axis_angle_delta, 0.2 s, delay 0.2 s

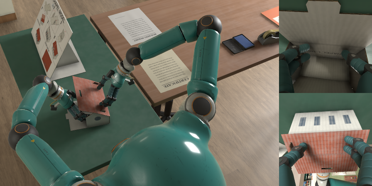R 467 -155 951, 27 52 -81, -88 48 1, 80, tips 0 -49 146, 12 48 147, -12 48 147. L 506 -87 870, -40 -51 -76, 84 -54 -8, 67, tips 0 43 143, 12 -41 143, -12 -41 143. Base. Camera -263 407 1993, 45 -49 -75, -70 -71 5

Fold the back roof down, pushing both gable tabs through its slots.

right position: 0.1 0.1 -0.5; rotation: 0.11 0.99 -0.08 0.5; gripper: 7.9; thumb: 0.0 0.0 -0.1; index: 0.0 -0.1 0.1; middle: 0.0 0.0 0.0
left position: 2.3 4.4 2.0; rotation: 0.53 0.28 0.80 6.8; gripper: 4.9; thumb: 0.0 -0.4 -0.5; index: 0.0 0.4 -0.6; middle: 0.0 0.4 -0.6
base: 0.0 0.0 0.0
